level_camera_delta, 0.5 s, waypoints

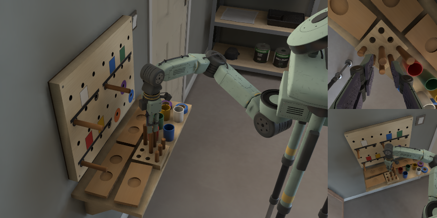R -38 918 1109, -3 100 1, -44 -3 90, 31. Base. Camera 1100, 1 60 80, 100 -2 0

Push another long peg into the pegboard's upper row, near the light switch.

R501554502499499497500 B500500500
